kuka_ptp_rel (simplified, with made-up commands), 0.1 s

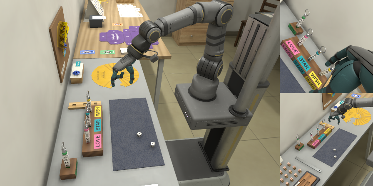R joints -45 2 -26 101 -4 40 9, 495 152 210, 0 0 -100, 98 21 0, 39, tips 13 5 104, 12 75 106, 5 37 62. Torso joints 459. Camera 546 812 665, -15 -78 -60, -99 15 5

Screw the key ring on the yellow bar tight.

END
